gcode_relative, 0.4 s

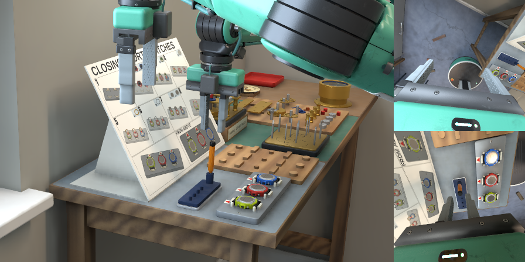R 570 -152 145, 0 0 -100, -98 20 0, 26. L 629 217 309, 0 0 -100, 0 -100 0, 110. Base. Camera 373 1141 545, 17 -94 -30, -98 -19 4

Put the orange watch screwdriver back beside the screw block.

T1 G91 G1 X-0.6 Y0.7 Z6.3
